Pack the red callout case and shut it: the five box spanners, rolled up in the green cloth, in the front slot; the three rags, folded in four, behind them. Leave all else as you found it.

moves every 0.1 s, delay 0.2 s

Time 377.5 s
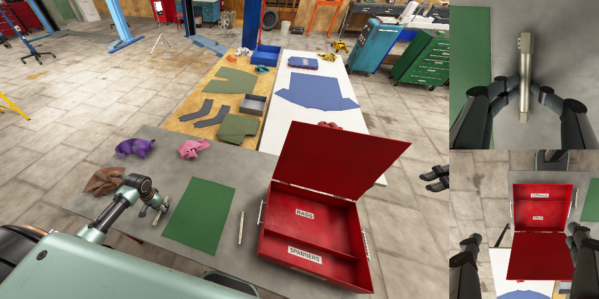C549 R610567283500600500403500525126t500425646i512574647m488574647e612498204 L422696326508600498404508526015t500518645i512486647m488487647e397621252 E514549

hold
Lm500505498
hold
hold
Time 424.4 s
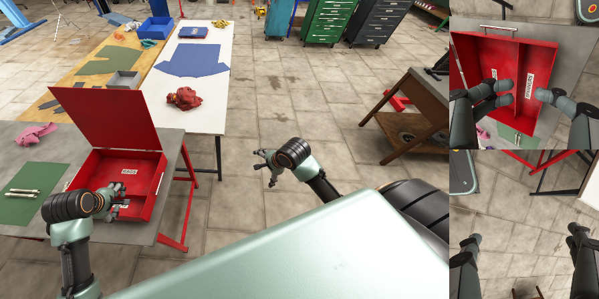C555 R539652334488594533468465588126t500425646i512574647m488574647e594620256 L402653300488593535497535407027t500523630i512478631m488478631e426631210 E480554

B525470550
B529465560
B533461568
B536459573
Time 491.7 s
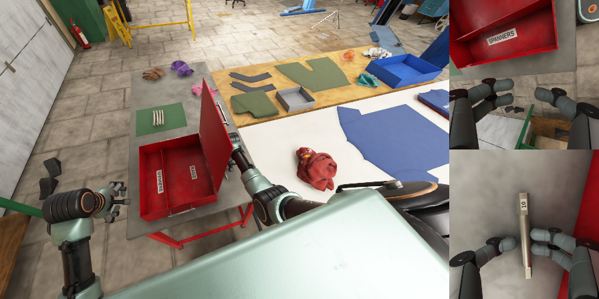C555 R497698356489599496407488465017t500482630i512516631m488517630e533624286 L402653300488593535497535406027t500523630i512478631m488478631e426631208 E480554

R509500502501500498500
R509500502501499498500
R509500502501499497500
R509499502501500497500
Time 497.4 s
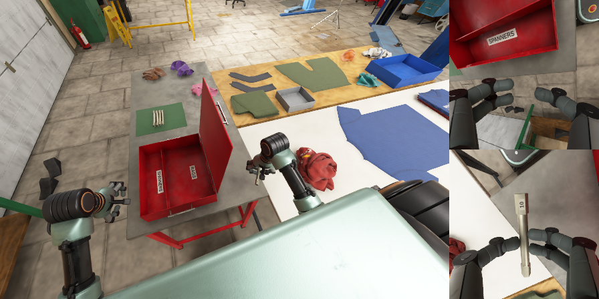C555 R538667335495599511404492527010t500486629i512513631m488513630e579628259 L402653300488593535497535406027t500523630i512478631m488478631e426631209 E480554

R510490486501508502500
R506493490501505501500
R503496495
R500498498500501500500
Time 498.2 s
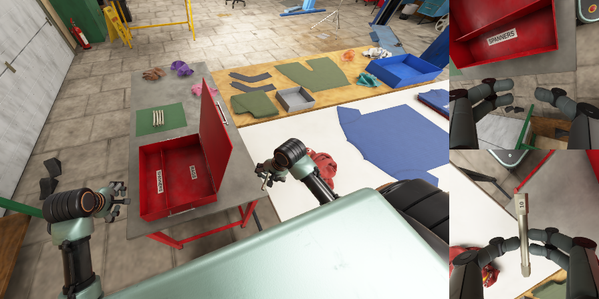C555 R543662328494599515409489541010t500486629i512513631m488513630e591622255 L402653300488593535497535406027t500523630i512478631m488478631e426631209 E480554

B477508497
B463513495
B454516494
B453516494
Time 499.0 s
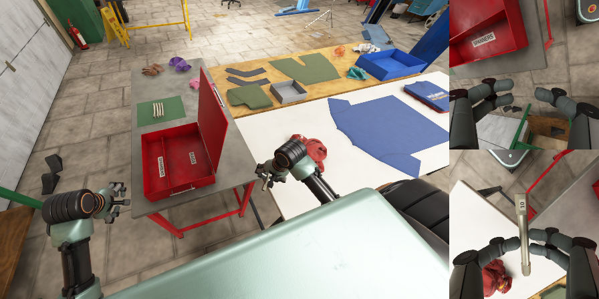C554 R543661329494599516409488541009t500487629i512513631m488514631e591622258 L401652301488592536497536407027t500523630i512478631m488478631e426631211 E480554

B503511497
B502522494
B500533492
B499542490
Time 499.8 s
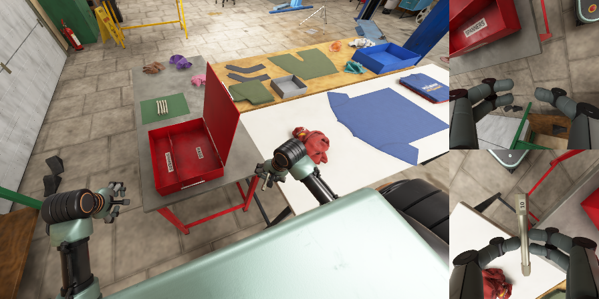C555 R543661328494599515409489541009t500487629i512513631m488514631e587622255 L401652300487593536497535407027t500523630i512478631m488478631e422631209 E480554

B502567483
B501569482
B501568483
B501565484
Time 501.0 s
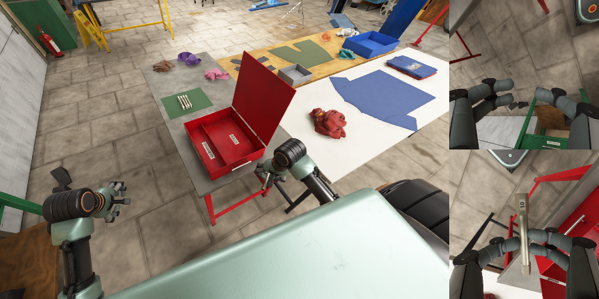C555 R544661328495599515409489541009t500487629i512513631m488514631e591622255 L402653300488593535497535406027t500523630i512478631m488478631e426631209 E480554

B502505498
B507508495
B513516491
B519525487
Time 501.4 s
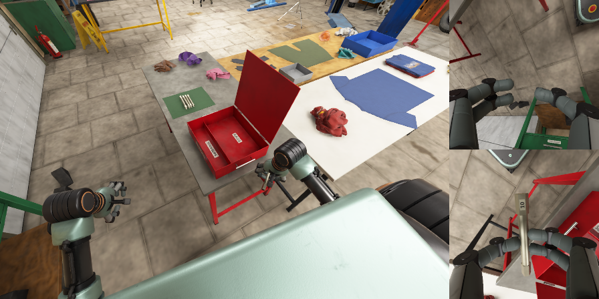C555 R543662328494599515409489541009t500487629i512513631m488514631e590622256 L402653300488593535497535406027t500523630i512478631m488478631e425631210 E480554

B525533484
B530540480
B534545477
B537548474
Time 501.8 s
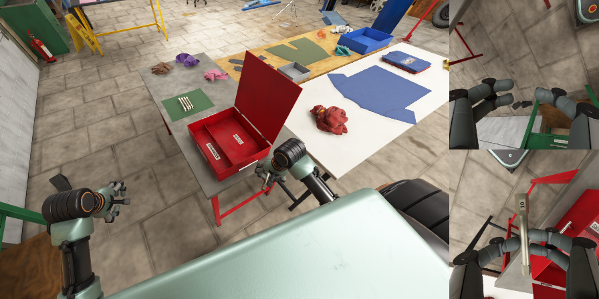C555 R542662328494599515409488541009t500487629i512513631m488514631e587622256 L401652300487593535497535406027t500523630i512478631m488478631e421631210 E480554

B540551473
B541552472
B542553471
B542553472
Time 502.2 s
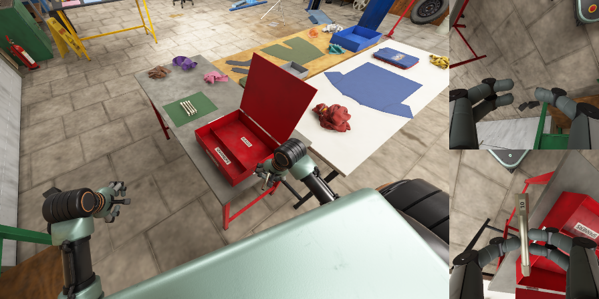C555 R543662328494599515409489541009t500487629i512513631m488514631e588622256 L401653300488593535497535406027t500523630i512478631m488478631e422631211 E480554

B541552473
B538549474
B534544476
B529538480
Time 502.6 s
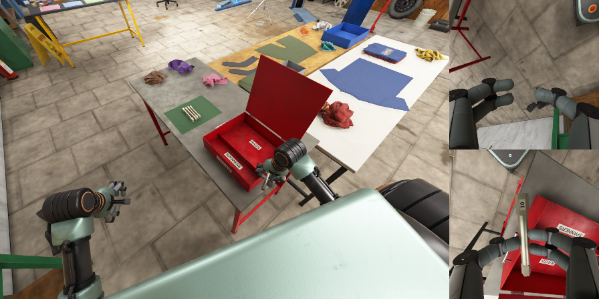C555 R543662328495599515409489541009t500487629i512513631m488514631e589622256 L402653300488593535497535406027t500523630i512478631m488478631e423631211 E480554

B524532483
B519525486
B513518491
B508510495
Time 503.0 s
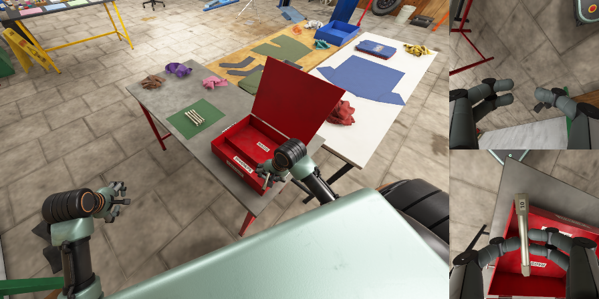C555 R544661327495599515409489541009t500487629i512513631m488514631e591622255 L402653300488593535497535406027t500523630i512478631m488478631e426631209 E480554

B504503498
B506502499
B514505498
B523508497
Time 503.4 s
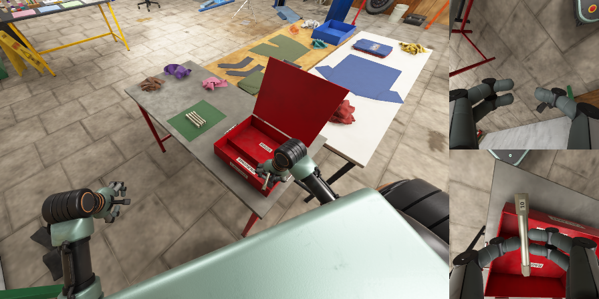C555 R544661327495599515409489541009t500487629i512513631m488514631e592622256 L402653300488593535497535406027t500523630i512478631m488478631e426631209 E480554

B531511496
B537514495
B545516494
B551518493
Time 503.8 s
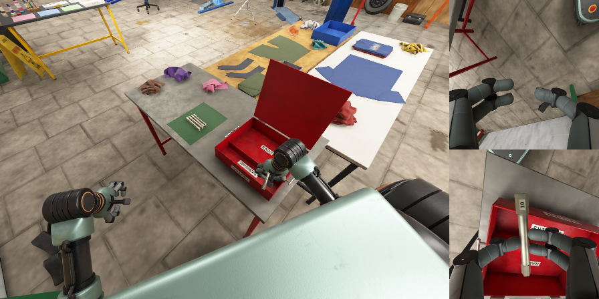C555 R543662328494599515409488541009t500487629i512513631m488514631e589622258 L401652300487593535497535407027t500523630i512478631m488478631e423631212 E480554

B555519492
B558521491
B562522491
B565523491
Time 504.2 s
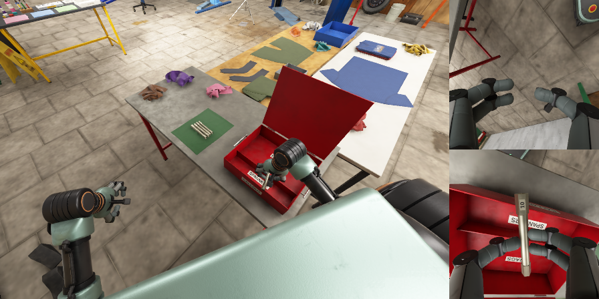C555 R543662328494599515409489541009t500487629i512513631m488514631e589622258 L401653300488593535497535406027t500523630i512478631m488478631e423631212 E480554

B565523491
B566523491
B565523491
B565523491
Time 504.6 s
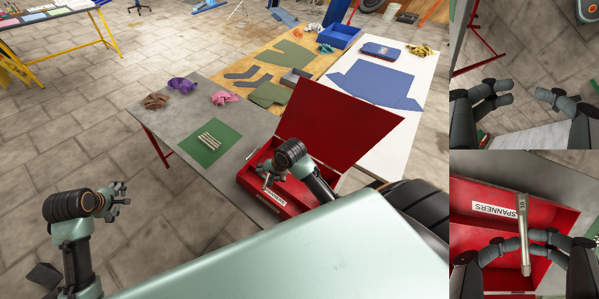C555 R543662328495599515409489541009t500487629i512513631m488514631e589622258 L402653300488593535497535406027t500523630i512478631m488478631e424631212 E480554

Rt500503497i500498499m500497498 B561521491
B558520492
B553519493
B549518493
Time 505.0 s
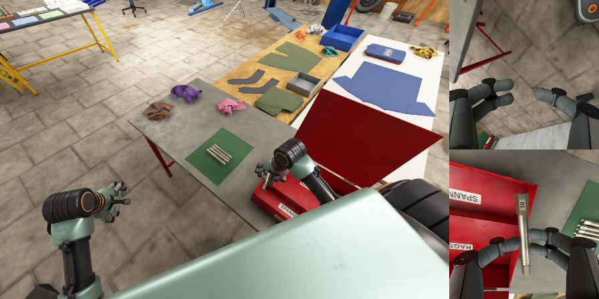C555 R544662327495599515409489541009t500487629i512513631m488514631e590622257 L402653300488593535497535406027t500523630i512478631m488478631e425631211 E480554

B543515494
B536512495
B529510496
B521508497
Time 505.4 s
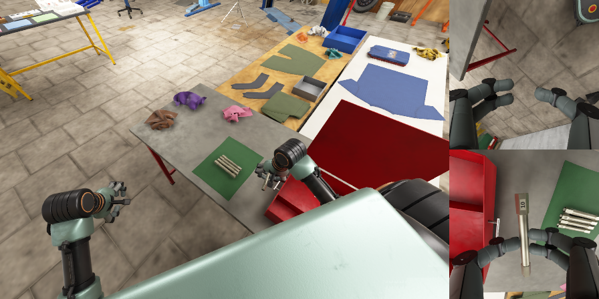C555 R544662327495599515409489541009t500487629i512513631m488513631e591622256 L402653299488593535497535406027t500523630i512478631m488478631e426631209 E480554

B514505498
hold
hold
hold
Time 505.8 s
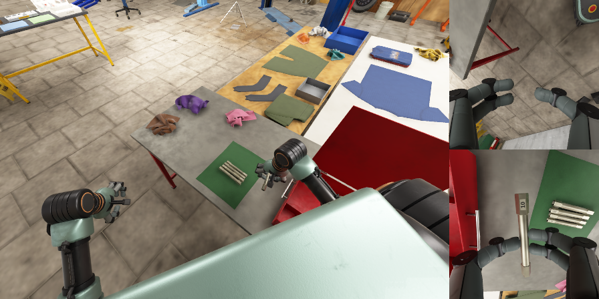C555 R544662327495599515409489541009t500487629i512513631m488513631e592622254 L402653299488593535497535406027t500523630i512478631m488478631e427631207 E480554

hold
hold
hold
hold
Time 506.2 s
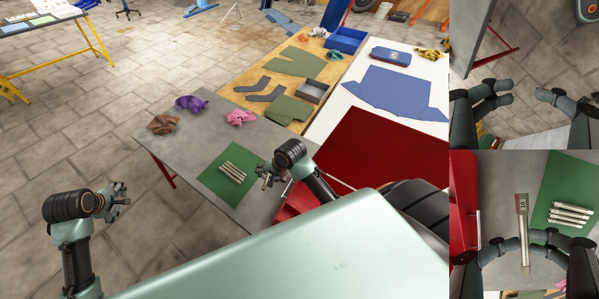C555 R543662328494599515409489541009t500487629i512513631m488513631e590622256 L401652300488593535497535406027t500523630i512478631m488478631e425631209 E480554

hold
hold
hold
hold
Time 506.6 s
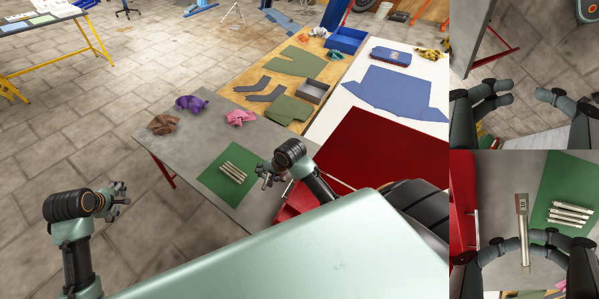C555 R543662327494599515409489541009t500487629i512513631m488513631e591622255 L402653300488593535497535406027t500523630i512478631m488478631e426631208 E480554

hold
hold
hold
R499500500500503500500
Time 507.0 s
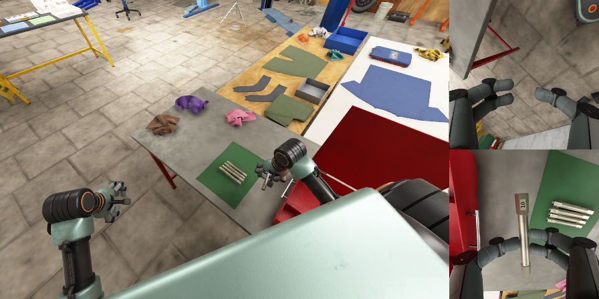C555 R543662328494599515409489541009t500487629i512513631m488513631e591622256 L402653300488593535497535406027t500523630i512478631m488478631e426631209 E480554

R497501502499507500500
R494503504498512500500
R493504506498515501500
R492504506498515501500
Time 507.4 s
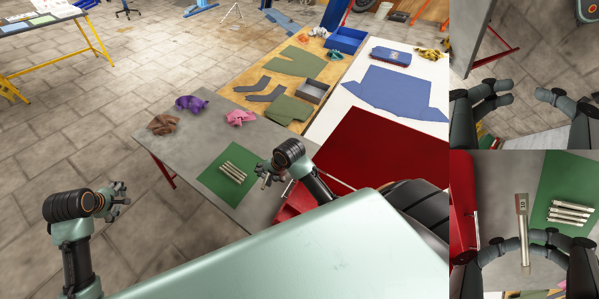C555 R542662329495599514413489547009t500487629i512513631m488513631e585625256 L401653300488593535497535406027t500523630i512478631m488478631e426631209 E480554

R493504506498515500500
R492505506498516500500
R492505506498516500500
R492505506498516501500
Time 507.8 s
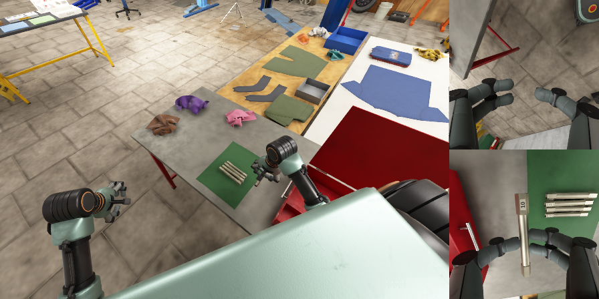C555 R539665332498599511426491567009t500487629i512513631m488513631e576629258 L402653300488593535497535406027t500523630i512478631m488478631e426631209 E480554

R492505506498516501500
R491505506498516500500
R491505506498516500500
R491506506498516501500
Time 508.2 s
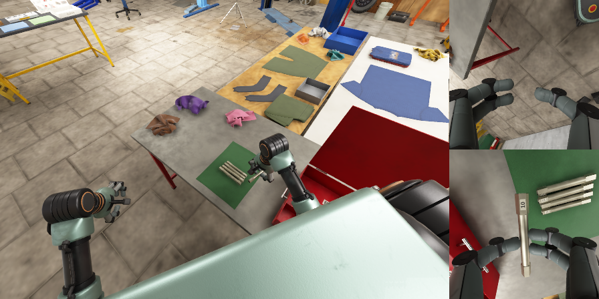C555 R536667335499600508444493583009t500487629i512513631m488513631e567631260 L402653300488593535497535406027t500523630i512478631m488478631e426631209 E480554

R491506506498516501500t500503499i500497499
R491506507498516500500
R491506506498516500500
R491506506498515501500
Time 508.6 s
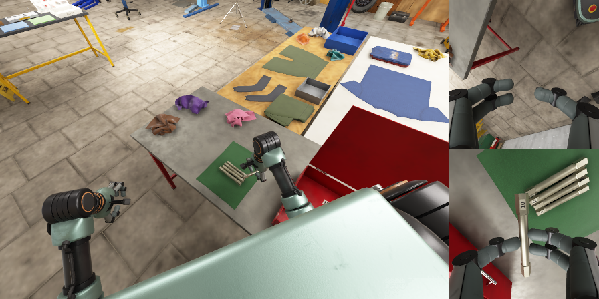C555 R531671338500600505466495594009t500486629i512513631m488513631e560631264 L402653300488593535497535406027t500523630i512478631m488478631e426631209 E480554

R490505506499515501500
R490506506499516500500
R490506507498516501500
R490506507499515501500
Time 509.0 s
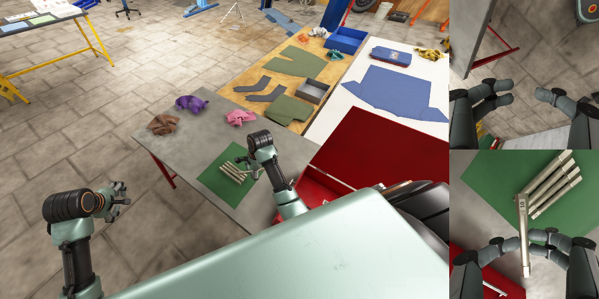C555 R527674341500600502490498599009t500486629i512513631m488513630e554631267 L402653300488593535497535406027t500523630i512478631m488478631e426631208 E480554

R488506507500516500500
R487506506500516500500
R487504507500516500500
R486505507500516500500
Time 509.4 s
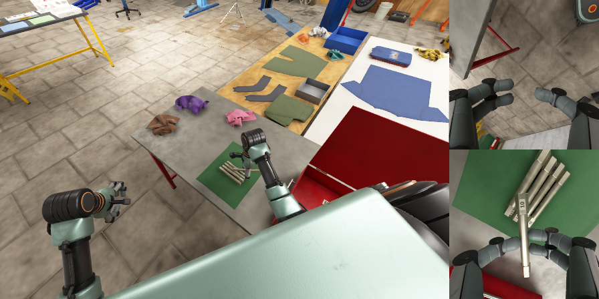C555 R522677344500600500514500599009t500486629i512513631m488513630e548631270 L402653300488593535497535406027t500523630i512478631m488478631e426631208 E480554

R486505507501516500500
R486506506501516500500
R487507506500516500500
R489509505500516501500
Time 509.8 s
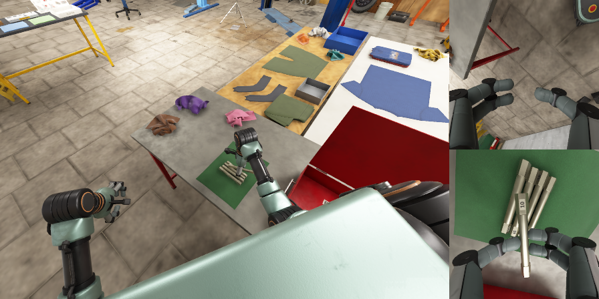C555 R516680348500600500537500593009t500486629i512513631m488513630e542630273 L402653300488593535497535406027t500523630i512478631m488478631e426631208 E480554

R491510505501515501500
R493511503501513500500
R496512501500509500500
R498512501500505500500
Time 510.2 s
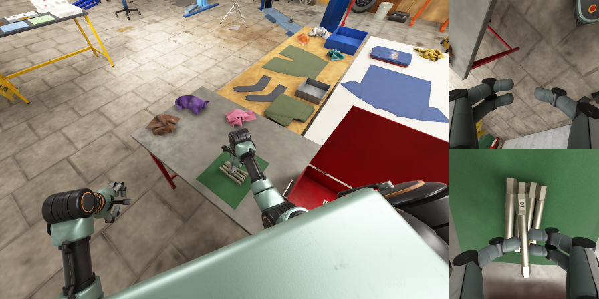C555 R511684350500600500558500581009t500486629i512513631m488513630e539629275 L402653300488593535497535406027t500523630i512478631m488478631e426631208 E480554

R499510501
R499505500
R500501499
hold
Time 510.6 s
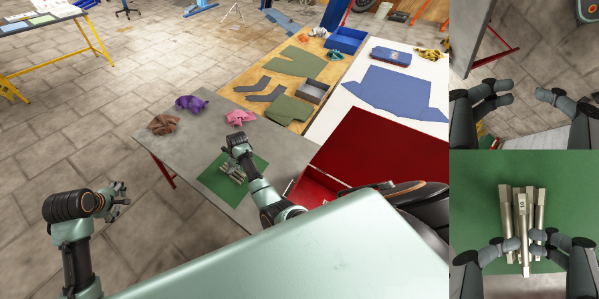C555 R510689351500600500563500577009t500486629i512513631m488513630e538628276 L402653300488593535497535406027t500523630i512478631m488478631e426631208 E480554

hold
R501500499
R501502500
R500504500500501500500
R500505500
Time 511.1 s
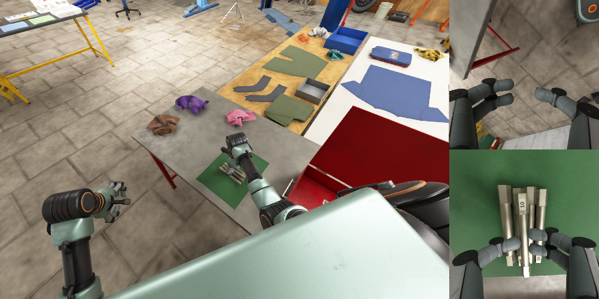C555 R510690351500600500563500578009t500486629i512513631m488513630e538628276 L402653300488593535497535406027t500523630i512478631m488478631e426631208 E480554

R500505500
R500504500500501500500
R500503500
R500502500
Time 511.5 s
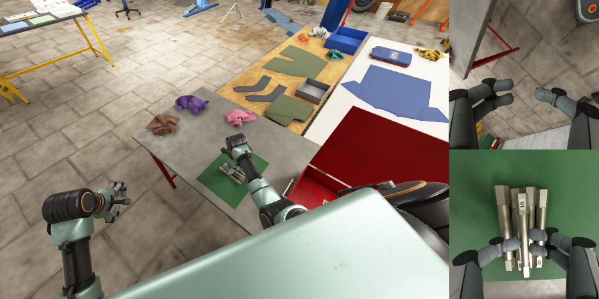C555 R510692351500600500564500577009t500486629i512513631m488513630e538628277 L402653300488593535497535406027t500523630i512478631m488478631e426631208 E480554

hold
hold
R500500499t500502499m500498500
Rt500501500i500499500m500499500
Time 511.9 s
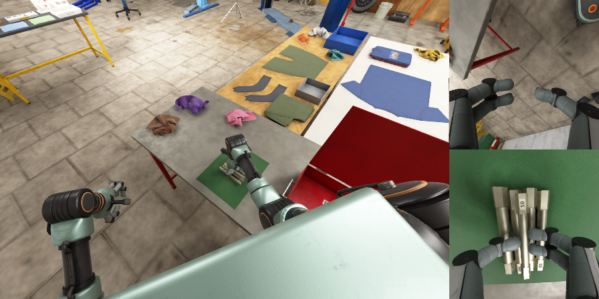C555 R510693352500600500565500576009t500486629i512513631m488513630e538628278 L402653300488593535497535406027t500523630i512478631m488478631e426631208 E480554

Rt500499500i500501500m500501500
Rt500497500i500502500m500503500
R501500499t500496500i500504500m500504500
Rt500495500i500505500m500505500
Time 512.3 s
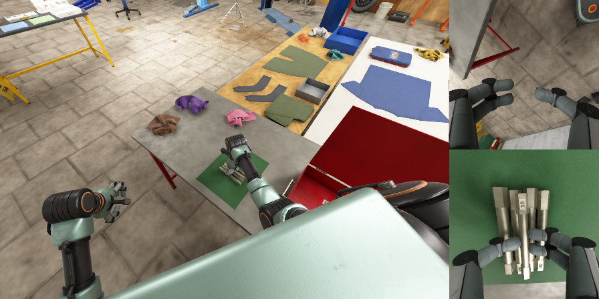C555 R509693352500600500565500576010t500486629i512513631m488514630e538628277 L402653300488593535497535406027t500523630i512478631m488478631e426631208 E480554

Rt500496500i500505500
Ri500503499
hold
hold
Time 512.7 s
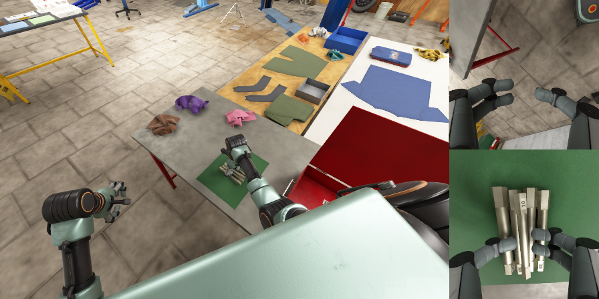C555 R510694352500600500564500576020t500481629i512518631m488518630e538628277 L402653300488593535497535406027t500523630i512478631m488478631e426631208 E480554

hold
hold
R501489499t500499500i500501500m500501500
R501479498
R502474497501495500500
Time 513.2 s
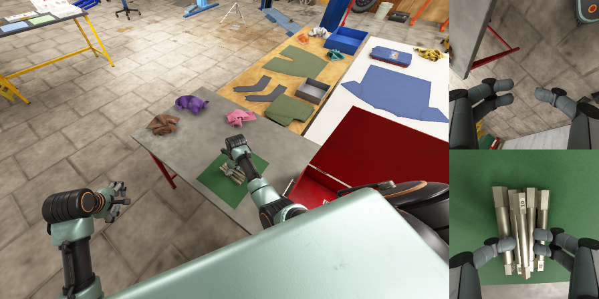C555 R510693351500600500565500576022t500480629i512519631m488519631e538628277 L402653300488593535497535406027t500523630i512478631m488478631e426631208 E480554

R505472496502490500500
R507471494503487500500
R509473492504484500500
R511477490504483500500
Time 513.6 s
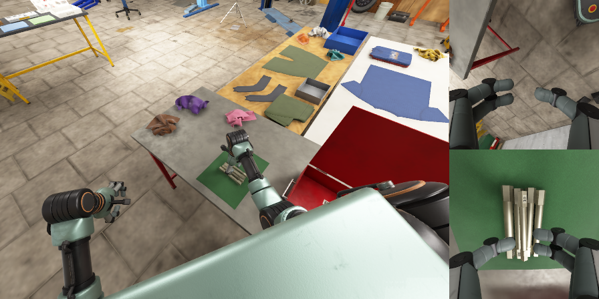C555 R511682351500600503557498582023t500479629i512520631m488520631e539629274 L402653300488593535497535406027t500523630i512478631m488478631e426631208 E480554

R514478488503483500500
R516481487503483500500
R518484485504483500500
R518490485503485500500
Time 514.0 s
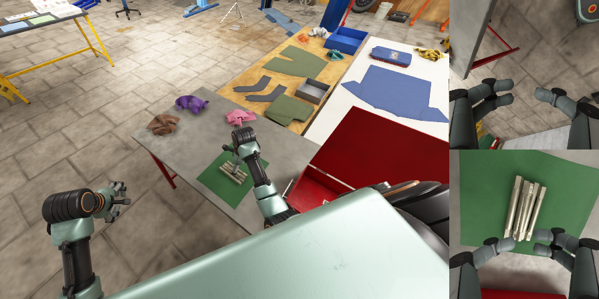C555 R516672346499600508534493594023t500479629i512520631m488520631e544631267 L402653300488593535497535406027t500523630i512478631m488478631e426631208 E480554

R516493486503487500500
R513496488502490500500
R509498492501494500500
R505499496500497500500
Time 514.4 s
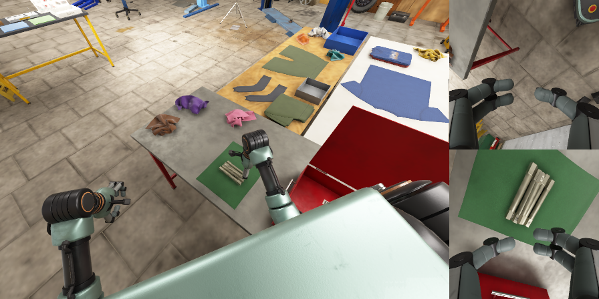C555 R523668341496599513513488598023t500479629i512520631m488520631e552632261 L402653300488593535497535406027t500523630i512478631m488478631e426631209 E480554

hold
R501500499500500500500
hold
hold
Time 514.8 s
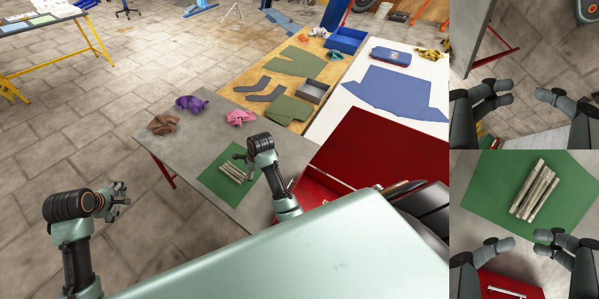C555 R524668339496599513509488599023t500479629i512520631m488520631e554632260 L402653300488593535497535406027t500523630i512478631m488478631e426631209 E480554

B501503495
B502507487
B504512477
B507517468
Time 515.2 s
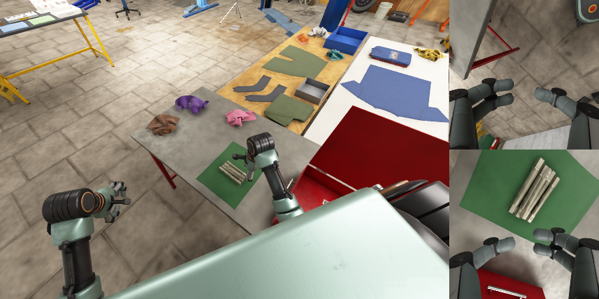C555 R524668339495599513509487599023t500479629i512520631m488520631e553632260 L401652300488593535497535406027t500523630i512478631m488478631e425631209 E480554

B509522459
B510526451
B511530444
B513533438
